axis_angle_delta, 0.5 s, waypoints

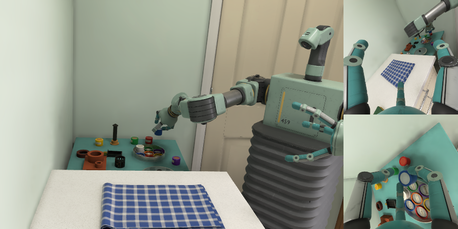R 191 -617 917, -20 -69 -70, 19 67 -72, 37, tips 0 -24 145, 25 12 147, -25 12 147. L 476 118 1184, 5 -100 -8, -100 -4 -3, 142, tips 0 82 147, 71 -41 147, -71 -41 147. Base. Camera 1366 373 1455, -75 -59 -29, -63 77 9

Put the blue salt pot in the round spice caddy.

right position: 13.4 1.6 -2.0; rotation: -0.01 0.02 1.00 16.3; gripper: 2.2; thumb: 0.0 0.0 0.0; index: -0.6 -0.1 -0.2; middle: 0.6 -0.1 -0.2
left position: 0.0 0.0 0.0; rotation: 0.33 -0.93 0.18 0.1
